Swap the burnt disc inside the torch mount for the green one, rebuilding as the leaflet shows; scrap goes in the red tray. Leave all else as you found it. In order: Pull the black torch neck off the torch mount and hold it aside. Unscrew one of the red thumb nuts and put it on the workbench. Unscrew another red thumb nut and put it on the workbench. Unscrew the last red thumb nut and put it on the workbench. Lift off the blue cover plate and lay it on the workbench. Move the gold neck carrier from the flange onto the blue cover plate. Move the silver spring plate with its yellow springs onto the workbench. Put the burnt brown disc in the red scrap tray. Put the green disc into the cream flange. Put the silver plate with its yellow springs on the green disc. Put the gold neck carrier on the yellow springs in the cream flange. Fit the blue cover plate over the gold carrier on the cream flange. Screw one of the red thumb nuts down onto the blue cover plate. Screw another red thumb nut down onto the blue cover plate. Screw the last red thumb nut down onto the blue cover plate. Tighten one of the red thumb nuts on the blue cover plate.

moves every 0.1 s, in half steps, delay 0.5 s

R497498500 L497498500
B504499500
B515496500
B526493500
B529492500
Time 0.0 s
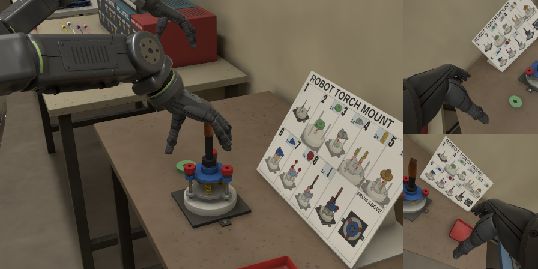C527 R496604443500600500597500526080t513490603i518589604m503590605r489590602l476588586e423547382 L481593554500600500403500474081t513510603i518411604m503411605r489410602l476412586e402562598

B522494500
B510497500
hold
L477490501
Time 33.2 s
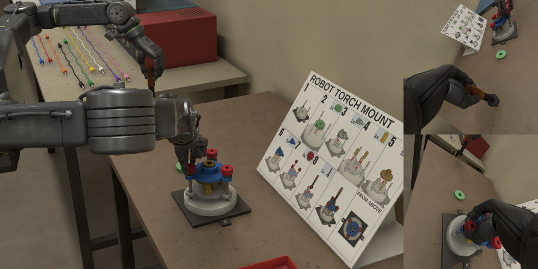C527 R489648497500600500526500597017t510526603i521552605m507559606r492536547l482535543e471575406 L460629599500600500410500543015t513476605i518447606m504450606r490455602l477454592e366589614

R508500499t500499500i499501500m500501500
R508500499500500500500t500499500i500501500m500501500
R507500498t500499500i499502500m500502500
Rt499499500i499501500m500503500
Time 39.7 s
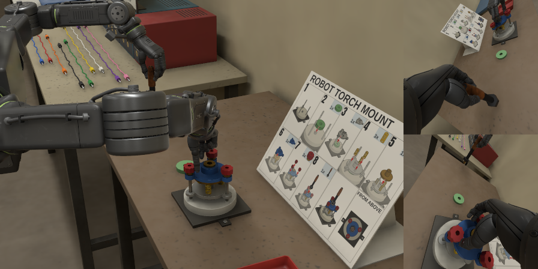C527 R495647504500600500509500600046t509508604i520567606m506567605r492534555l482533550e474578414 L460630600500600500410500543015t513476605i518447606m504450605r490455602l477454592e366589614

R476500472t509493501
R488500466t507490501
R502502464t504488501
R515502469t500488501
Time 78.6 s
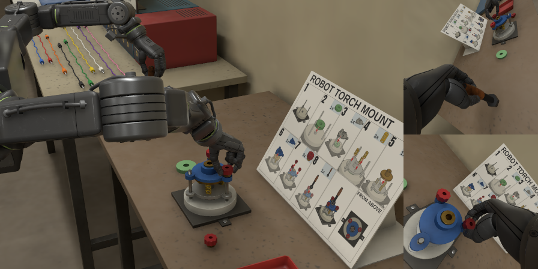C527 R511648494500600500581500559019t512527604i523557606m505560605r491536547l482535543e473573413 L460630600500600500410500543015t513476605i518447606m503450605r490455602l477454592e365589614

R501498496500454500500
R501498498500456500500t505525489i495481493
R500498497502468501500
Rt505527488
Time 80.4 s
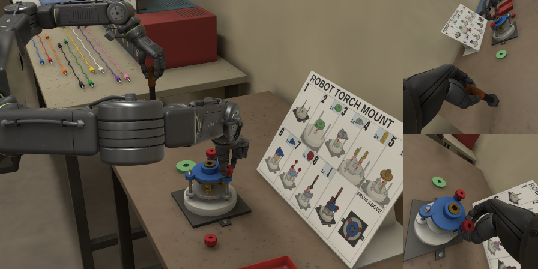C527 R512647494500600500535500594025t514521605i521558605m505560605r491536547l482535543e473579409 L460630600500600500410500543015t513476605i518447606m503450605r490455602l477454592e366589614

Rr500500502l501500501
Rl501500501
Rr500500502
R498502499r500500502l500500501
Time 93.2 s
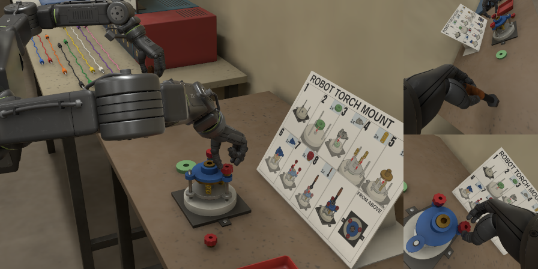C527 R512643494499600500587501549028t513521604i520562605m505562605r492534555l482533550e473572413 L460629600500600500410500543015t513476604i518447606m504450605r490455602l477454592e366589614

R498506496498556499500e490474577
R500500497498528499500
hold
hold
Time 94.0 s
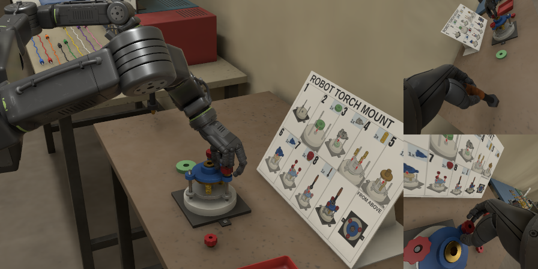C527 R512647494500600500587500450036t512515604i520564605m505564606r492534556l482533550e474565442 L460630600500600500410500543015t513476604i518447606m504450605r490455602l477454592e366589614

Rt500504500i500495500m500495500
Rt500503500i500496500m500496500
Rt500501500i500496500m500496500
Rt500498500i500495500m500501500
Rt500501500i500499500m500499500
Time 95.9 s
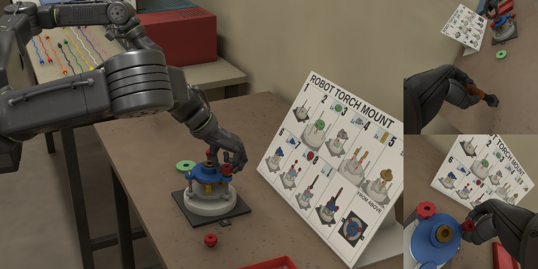C527 R512647494499600499598501519021t513521604i520555605m505555605r492534550l482533545e475568425 L460629599500600500410500543015t513476604i518447606m504450605r490455602l477454592e366589614

R501498498503400500500t499515496r500501499l500501499
R500498497503400500500
R500496497504404501500
R500494497503432502500
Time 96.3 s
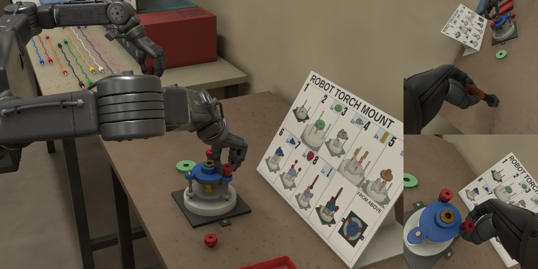C527 R512647494499600498568502573021t514522604i520555605m505555605r492534548l482534543e473572413 L460630600500600500410500543015t513476604i518447606m504450605r490455602l477454592e366589614

hold
R498494499
hold
hold
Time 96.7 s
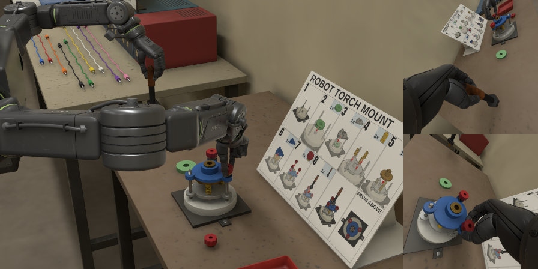C527 R512647494501600498514502599021t514522604i520555605m505555605r492535547l482535543e474582410 L460629600500600500410500543015t513476604i518447606m504450605r490455602l477454592e366589614

hold
R500494497t499508498i500496499m500496499
R500492497t500501500i500500501m500500501
Rt500499500i500501500m500501500
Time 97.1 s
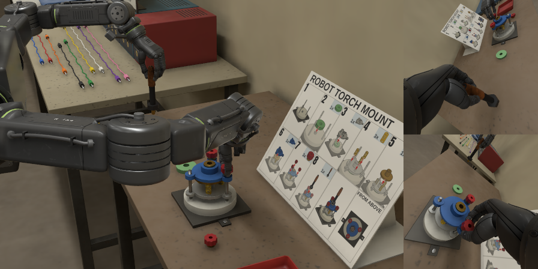C527 R512647494500600499492501600021t514522604i520556605m505555605r492535547l482535543e475588412 L460630600500600500410500543015t513476604i518447606m504450605r490455602l477454592e366589614

R498492499501504498500t500498500i499501500m500501500
R497492498500524500500t500498500i499502499m500502499
R498492496500550500500t500498500i500502500m500503500e490458483
R498492496500576500500t499495500i500506500m500507500r500499503l500500502
R497496498501590498500m500506500l500499503
R496498499501596498500r500499506l500498505e491434508
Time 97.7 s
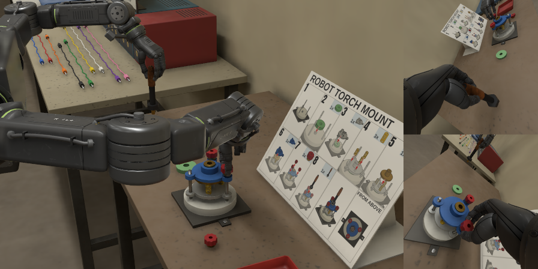C527 R512646494500600500492500600023t514521605i520557606m505556606r492535547l482535543e475588412 L460629600500600500410500543015t513476604i518447606m504450605r490455602l477454592e366589614

R496500499502596501500l500499503e498476509
R497500500502602501500l500500503
R501502498501612498500r500500503l501500503
R501502498500620497500 Lt503485496
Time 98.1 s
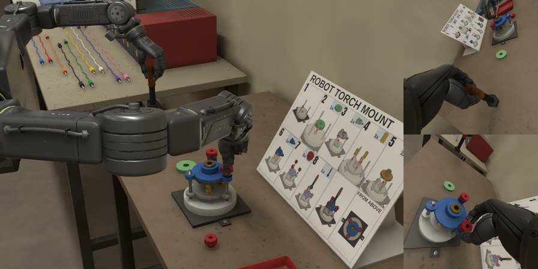C527 R512645494500600499518501598030t514518605i520560606m505560606r492535548l482535543e474582409 L460630600500600500410500543015t513476604i518447606m504450605r490455602l477454592e366589614

R500502500500622497500l500500501e520500577
R498504499500616497500e517488595
R498504499500608497500e507460612
R497504498498598499500e498448615
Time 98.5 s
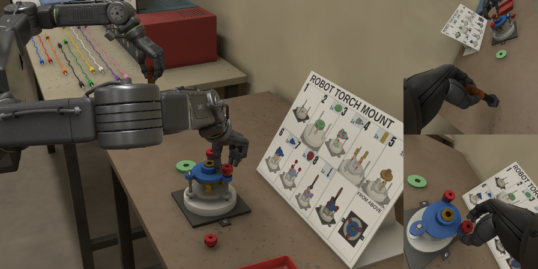C527 R512645494499600499569502572037t513514605i520564606m505564605r492534553l482533548e473574411 L460630600500600500410500543015t513476604i518447606m504450605r490455602l477454592e366589614

R497502498498588499500e489448613
R497502498497564500500e488464588
R497500498497536500500
hold
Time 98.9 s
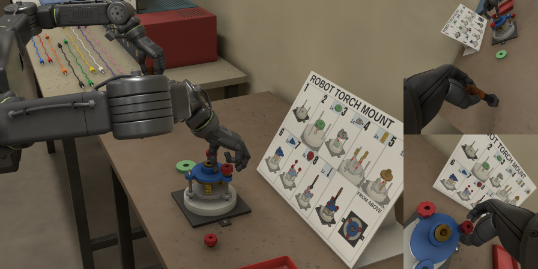C527 R512646494499600501600501508037t513514605i520564606m505564605r492534556l482533550e476574422 L460630600500600500410500543015t514476605i518447606m504450605r490455602l477454592e366589614

hold
hold
Rt501500500i500499500m500499500
Rt500505500i500494500m500495500
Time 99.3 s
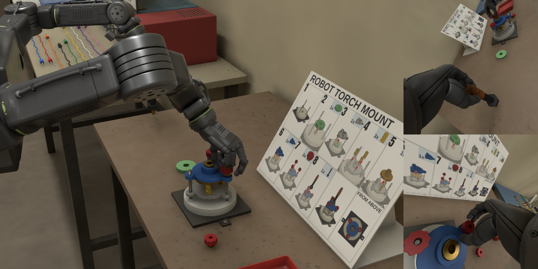C527 R512647494500600501590500456036t512515605i520564606m505564605r492534556l482533550e475566440 L460630600500600500410500543015t514476605i518447606m504450605r490455602l477454592e366589614

hold
Rt500505500i500494500m500495500
Rt500504500i500494500m500495500
Rt500504500i500494500m500495500
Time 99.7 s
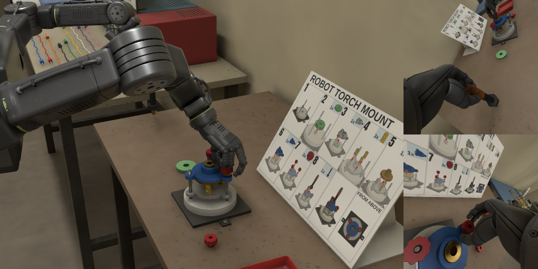C527 R512647494500600500587500450036t512515605i520564606m505564605r492534556l482533550e474565442 L460629600500600500410500543015t514476605i518447606m504450605r490455602l477454592e366589614

Rt500499500i500499500m500494500
Rt500505499i500496499m500498499
Rt501513497i499493498m500496498r500500498l501500499
Rt502518495i499491497m500494497l501500498
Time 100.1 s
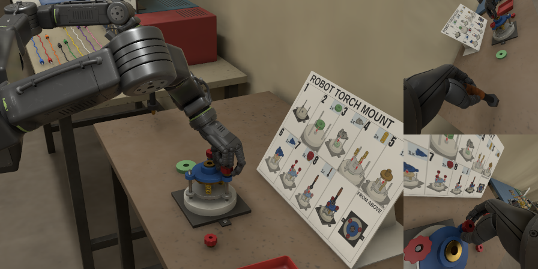C527 R512647494500600500587500450026t513520605i520558606m505559605r492534556l482533550e474565442 L460630600500600500410500543015t514476605i518447606m504450605r490455602l477454592e366589614

Rt501513497i499493498m500495498r500500497
R500498497501480498500t501514497i499492498m500493498l500500498
R500498497501446498500r500500498l500500498 Lt501485496m500501500
R500498497500416500500r499500498l500500498
R498500496500402500500e504522406
R500498497500400500500t502516495m499493497r500500498l500500498e504538396
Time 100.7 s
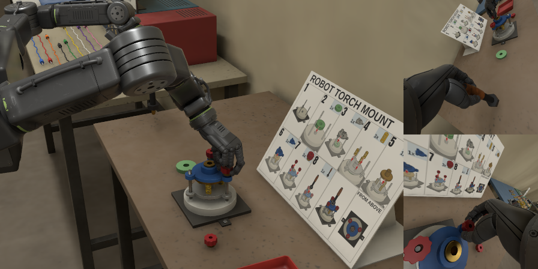C527 R512647494500600500587500450021t513522604i520555606m505556605r492534554l482533549e474565442 L460630600500600500410500543015t514476605i518447606m504450605r490455602l477454592e366589614

R500498497502400501500t502518494i498491497r500500498e501552394
R500498497502400501500t502520494i498490497m500492497r500501498l500501498
R498500496503398500500m500492497r500501498
R498500496503398500500t502519494e490524443
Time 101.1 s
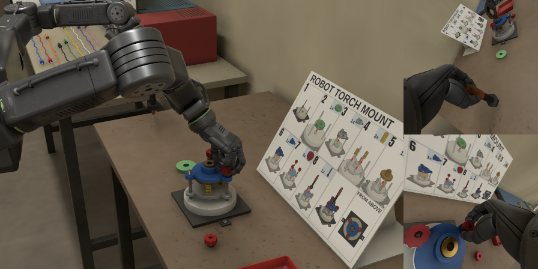C527 R512647494500600500595500467021t512521605i520554606m505555606r492534552l482533547e474564436 L460630600500600500410500543015t513476605i518447606m504450605r490455602l477454592e366589614

R498500496502398501500r500501499l500501499
R501498496502400501500
R502498497503400500500
R501498498503400500500
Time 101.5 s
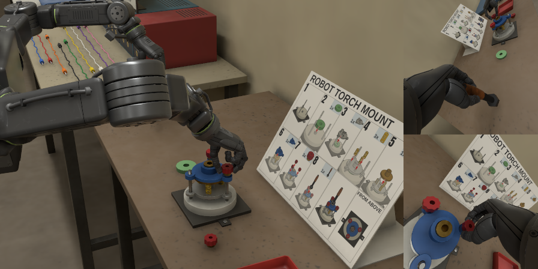C527 R512647495499600499594501535020t513522605i520554606m505555605r492534549l482534544e474571419 L460630600500600500410500543015t513476605i518447606m504450606r490455602l477454592e366589614

R500496497504398501500t500518495r500501499
R500494497504420501500
R498494499503452502500
R498494499502482501500
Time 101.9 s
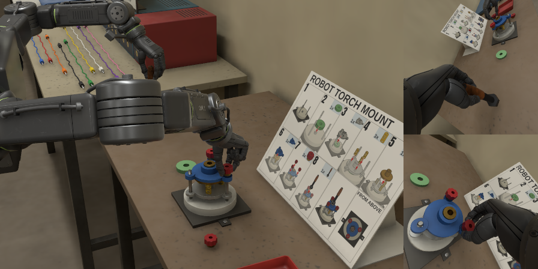C527 R512647494499600498555502584020t513522604i520555606m505555605r492535548l482535543e473574411 L460629600500600500410500543015t513476605i518447606m504450606r490455602l477454592e366589614

hold
hold
hold
hold
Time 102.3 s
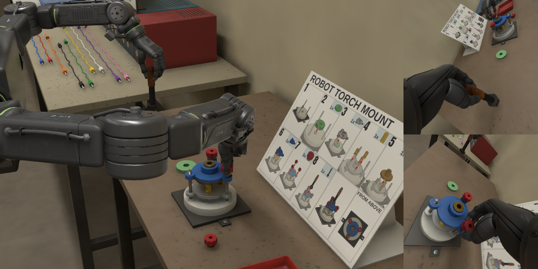C527 R512647494500600499499501600020t514522605i520555606m505555605r492536547l482535543e474587411 L460629600500600500410500543015t513476605i518447606m504450606r490455602l477454592e366589614

hold
R500494497
R500488497
R500480497
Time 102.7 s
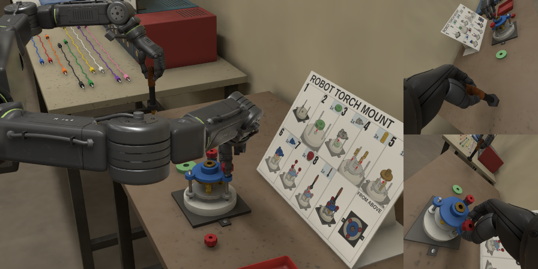C527 R512646494500600500491500600020t513522605i520555606m505555605r492536547l482535543e475588412 L460629600500600500410500543015t513476605i518447606m504450606r490455602l477454592e366589614

R496476495t500516495i498491497m500493497
R496474485500504500500t500513497i498492498m501494498
R496480472500512500500
R494500454500524500500t500514496e482486457
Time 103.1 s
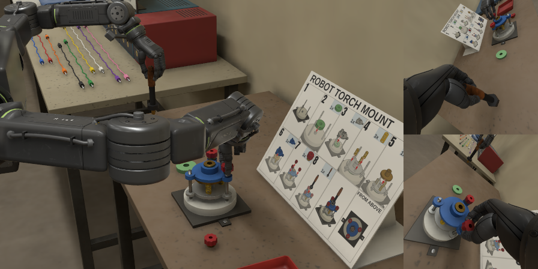C527 R512646494500600500491500600020t513522605i520555606m505555605r492536547l482535543e475588412 L460630600500600500410500543015t513476605i518447606m504450606r490455602l477454592e366589614

R493522435500536500500i499493498m500494498e474490441
R490540416500548500500t501516495i499492497e463492426
R491552401500554500500t502518495i499491497m499492497e455494420
R489560393500558500500t503519494i498490497m499491496
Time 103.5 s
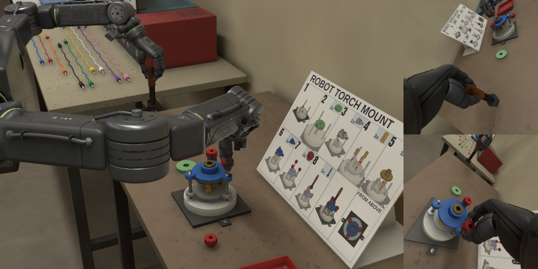C527 R512643494500600500492500600020t512522605i520554606m505555605r492536547l482535543e474586411 L460630600500600500410500543015t513476605i518447606m504450606r490455602l477454592e366589614

R489562390500560500500i498490497
R487560393502560501500
R486556401500556500500e447528437
R489548417500550500500e455532450
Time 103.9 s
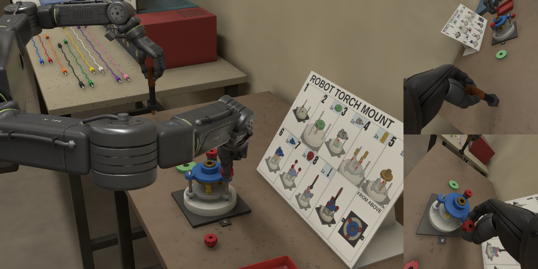C527 R511645484500600499512500599021t511522604i520554606m506556606r492536547l482535543e470584401 L460630600500600500410500543015t513476605i518447606m504450606r490455602l477454592e366589614

R493540435500544500500
R495534456500530500500t501516495i499491497m500493497
R495530469t501513497i499492498m500494498
R497532480
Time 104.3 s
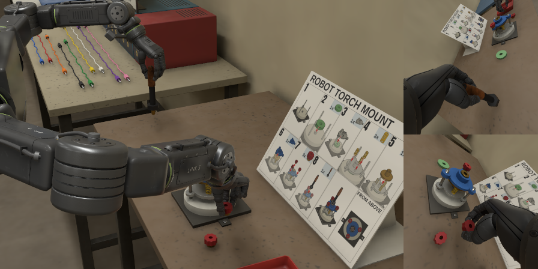C527 R510656465500600500547500588020t512522604i520554606m505555605r492536547l482535543e460585386 L460629600500600500410500543015t513476605i518447606m504450606r490455602l477454592e366590614

R497532488
R498526493t501514496
R498518496 Lt503485495m500502499
R498514499
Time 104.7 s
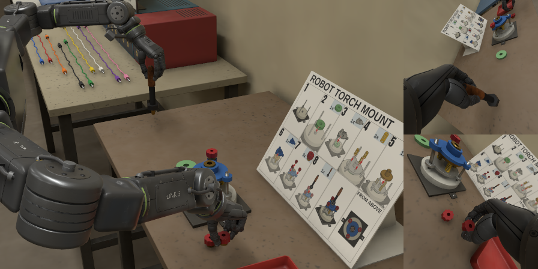C527 R508664452500600500569500572020t512522604i520554606m505555605r492536547l482535543e453590379 L460629599500600500410500543015t513476605i518447606m504450606r490455602l477454592e366590614

R498510499
R498510499
R498508499
R498506499
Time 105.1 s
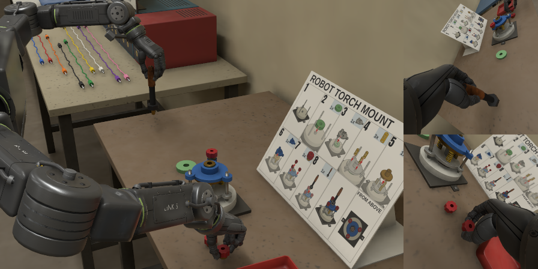C527 R508670449500600500570500571021t512521605i520554606m505555605r492536547l482535543e453592378 L460629599500600500410500543015t513476605i518447606m504450606r490455602l477454592e366590614

hold
hold
hold
R498500499t501507499i499496499m500497499
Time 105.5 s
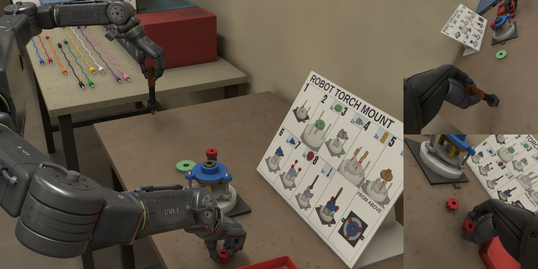C527 R508672449500600500570500571021t512522604i520554606m505555605r492536547l482535543e453593379 L460629599500600500410500543015t514476604i518447606m504450605r490455602l477454592e366590614

Rt500499500i500499500m500499500
Ri500501500m500501500
R498498499500502500500t500499500i500502500m500502500
Rt500499500i500503500m500503500
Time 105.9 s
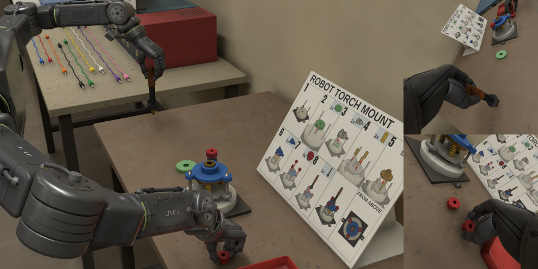C527 R508673449500600500570500571021t512522604i520554606m505555605r492536547l482535543e453593379 L460629599500600500410500543015t514476604i518447606m504450605r490455602l477454592e366590614

R498496499t500498500i500503500m500503500
Rt500493500i500509500m500508500r500500502l500499503
R498492499i500509500r500499503
R497478500r500498506l501498505
R496460502l500500503
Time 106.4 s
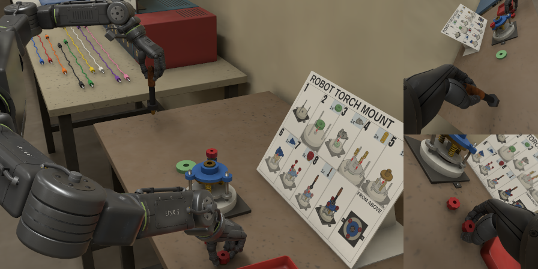C527 R508673449500600500571500571024t512519605i520556606m505557605r492536547l482535543e453593379 L460629599500600500410500543015t514476604i518447606m504450605r490455602l477454592e366590614

R496442512500506500500r500500503l500500502 Lt501485496
R497432528500516500500r500500502l500500501
R494426555500532500500l500500501e523478522
R492422578500546500500r500500502
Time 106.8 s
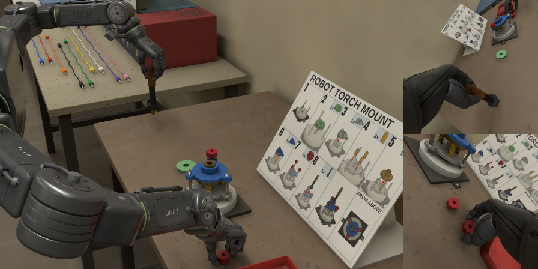C527 R508673449500600500571500570034t512515605i520562606m505563606r492536548l482534544e453593379 L460629599500600500410500543015t514476604i518447606m504450605r490455602l477454592e366590614

R492420596500554500500l501499502
R491418600500558500500r500500501
R491422603501560498500
R491428607501562498500e573448623
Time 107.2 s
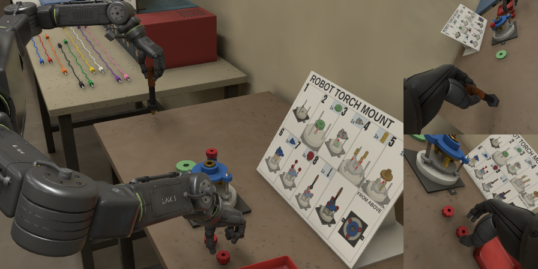C527 R508664451500600500574500568041t512512605i520567606m505566606r492534554l482534548e452591378 L460629599500600500410500543015t513476605i518447606m504450605r490455602l477454592e366590614

R490442614500564500500e570428655
R488458621500568500500e555412682
R488476625498572499500e535418702
R489488623498574499500e508424712
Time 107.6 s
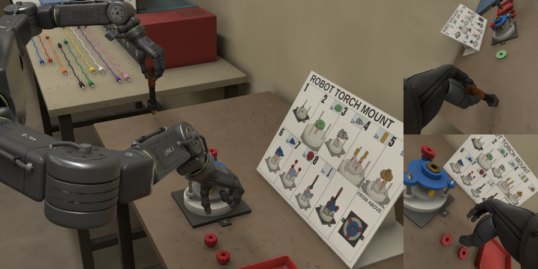C527 R507650467499600500591501542041t512512605i520567606m505566606r492534555l482533550e461586387 L460629600500600500410500543015t513476605i518447606m504450605r490455602l477454592e366590614

R489496613498572499500e484438704
R491504597500564497500e467454684
R491518570501544498500e467478637
R494534545501522498500e475496595
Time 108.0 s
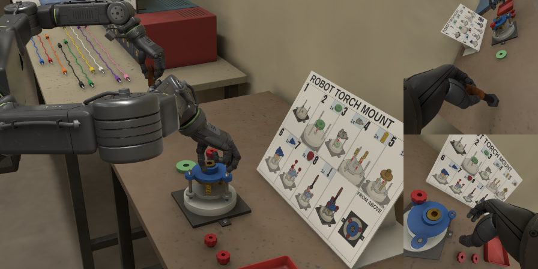C527 R505639487499600500600501504041t512512605i520567606m505566606r492534556l483533550e473575412 L460629599500600500410500543015t513476605i518447606m504450605r490455602l477454592e366589614

R496542519501508498500e485506558
R498542506e494512532
R498528499e498512516
hold
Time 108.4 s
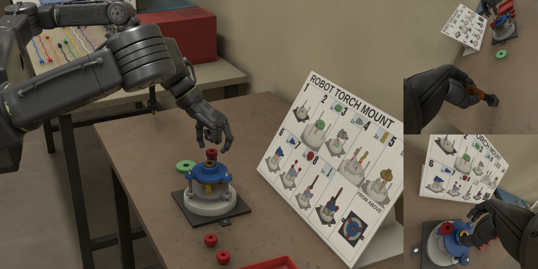C527 R504639508499600499592501460041t512512605i520567606m505566606r492534556l483533550e473563448 L460630600500600500410500543015t513476605i518448606m504450605r490455602l477454592e366590614

hold
hold
hold
hold
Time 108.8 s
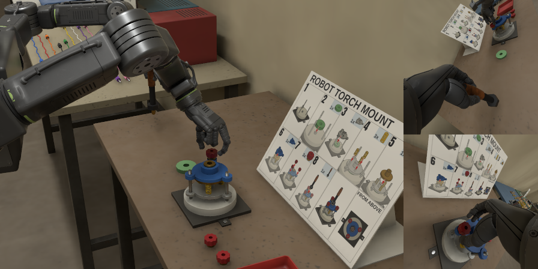C527 R504645514500600500587500451041t512512605i520567606m505566606r492534556l483533550e469563461 L460629600500600500410500543015t513476605i518447606m504450605r490455602l477454592e366589614

hold
hold
R498498496
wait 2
R500498497
